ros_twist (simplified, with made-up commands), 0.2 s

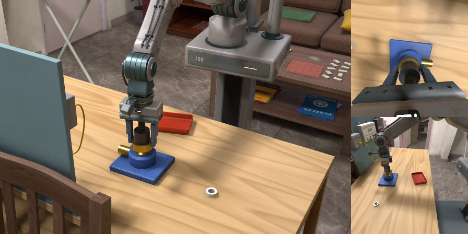R 726 -24 92, -1 0 -100, 15 -99 0, 58. Base. Camera 1674 485 787, -80 -34 -50, -40 92 1

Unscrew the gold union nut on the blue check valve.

twist: {linear: {x: -0.001, y: -0.002, z: 0.001}, angular: {x: 0.03, y: -0.01, z: 1.98}}
gripper: {position: 0.047}
cmd_vel: {linear: {x: 0.000, y: 0.000}, angular: {z: 0.00}}
